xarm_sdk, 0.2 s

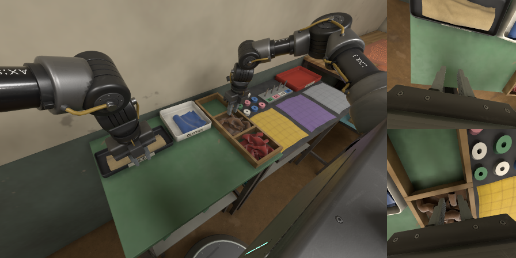R 545 -385 51, 0 0 -100, -8 -100 0, 28. L 472 110 162, -1 -11 -99, -7 -99 11, 27. Base. Camera 161 175 615, 52 -43 -74, -60 -80 5
right.set_servo_cartesian([544.9, -385.3, 51.1, -179.8, 0.2, -4.4])
right.set_gripper_position(218)
left.set_servo_cartesian([472.2, 110.0, 161.9, 173.8, -0.1, -4.1])
left.set_gripper_position(206)
base.move(0.0, 0.0, 0.0)

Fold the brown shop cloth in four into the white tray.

right.set_servo_cartesian([545.0, -385.4, 42.9, -179.8, 0.2, -4.4])
left.set_servo_cartesian([472.3, 109.9, 161.9, 173.8, -0.1, -4.1])
